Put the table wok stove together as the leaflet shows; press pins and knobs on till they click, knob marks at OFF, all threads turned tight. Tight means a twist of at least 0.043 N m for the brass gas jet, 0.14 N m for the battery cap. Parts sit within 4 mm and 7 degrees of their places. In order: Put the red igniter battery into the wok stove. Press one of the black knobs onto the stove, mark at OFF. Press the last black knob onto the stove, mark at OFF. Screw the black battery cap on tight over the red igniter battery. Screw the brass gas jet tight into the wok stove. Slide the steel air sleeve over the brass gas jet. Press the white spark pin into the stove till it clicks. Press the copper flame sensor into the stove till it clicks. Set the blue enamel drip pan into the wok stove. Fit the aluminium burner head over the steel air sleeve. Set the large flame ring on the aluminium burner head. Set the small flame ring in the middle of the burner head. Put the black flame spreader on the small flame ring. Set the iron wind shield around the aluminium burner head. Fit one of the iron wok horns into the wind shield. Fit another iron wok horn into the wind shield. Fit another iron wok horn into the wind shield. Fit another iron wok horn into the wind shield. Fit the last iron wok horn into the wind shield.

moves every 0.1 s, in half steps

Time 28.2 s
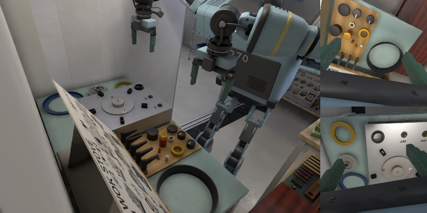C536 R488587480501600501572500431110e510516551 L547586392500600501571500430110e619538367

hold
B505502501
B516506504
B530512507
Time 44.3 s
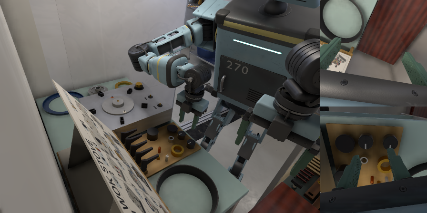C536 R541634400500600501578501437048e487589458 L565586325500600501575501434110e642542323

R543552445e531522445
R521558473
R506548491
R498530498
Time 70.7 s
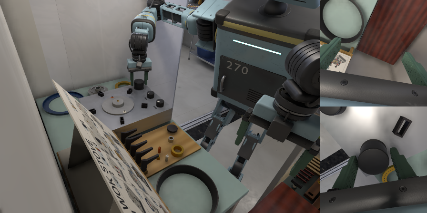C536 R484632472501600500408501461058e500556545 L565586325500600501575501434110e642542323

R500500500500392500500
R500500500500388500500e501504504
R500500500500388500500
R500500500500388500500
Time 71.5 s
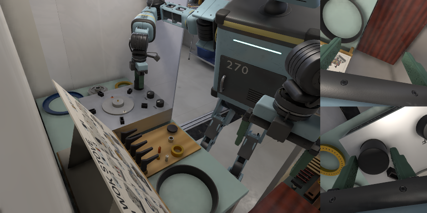C536 R485632472501600500549500413058e500555545 L565586325500600501575501434110e642542323

R500500500500388500500
R500500500500388500500e500506500
R500500500500388500500
R500500500500388502500
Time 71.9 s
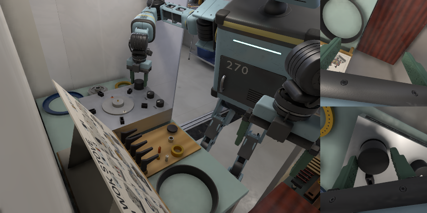C536 R485632472501600500598499479058e500556545 L565586325500600501575501434110e642542323

R500500500500386502500 L500498500
R500500500500386500500
R500500500500388500500
R500500500500388500500
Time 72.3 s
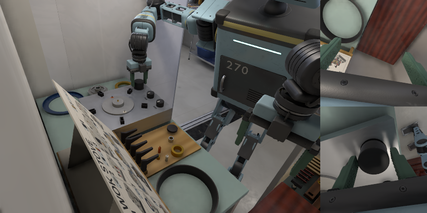C536 R485632472501600500579499561058e500555545 L565586325500600501575501434110e642542323

R500500500500388500500e501502504
R500500500500388502500
R500500500500388502500
R500500500500388500500
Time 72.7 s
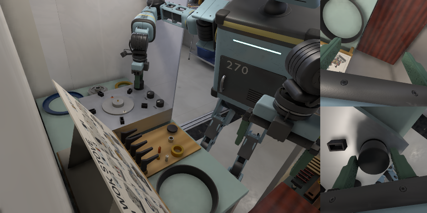C536 R485632472500600500507500600058e500555545 L565586325500600501575501434110e642542323

R500500500500388500500
R500500500500388500500e500504500
R500500500500388500500
R498498500500388502500
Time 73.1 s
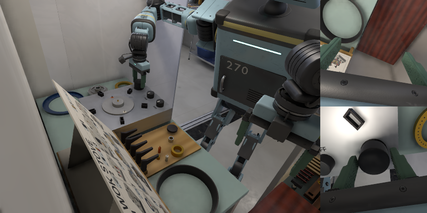C536 R485632472501600500429500571058e500555545 L565586325500600501575501434110e642542323

R500500500500418502500
R500500500500464500500
hold
hold
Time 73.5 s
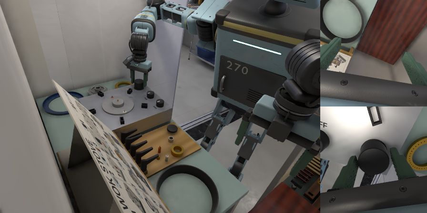C536 R484632472500600500408500540058e500555545 L565586325500600501575501434110e642542323

R500500500500506500460
R500500500500540500460
R500500500500578500460
R500500500500598500490
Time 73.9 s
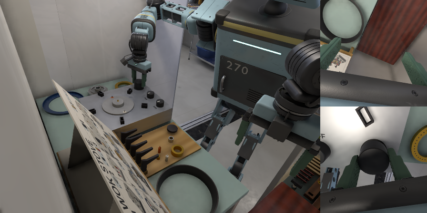C536 R484632472500600500419500558049e500555544 L565586325500600501575501434110e642542323

R500500500500608500490e500506500
R500500500500612500490
R500500500498612500500
R500500500498612500500
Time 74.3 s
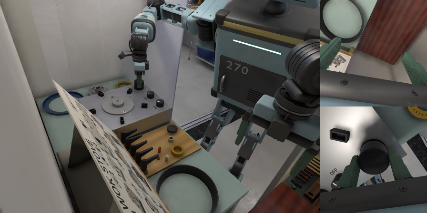C536 R484632472500600500497500600049e500555545 L565586325500600501575501434110e642542323

R500500500500612500500
R500500500498614500500
R500500500498614500500
R500500500500612500500e500506500
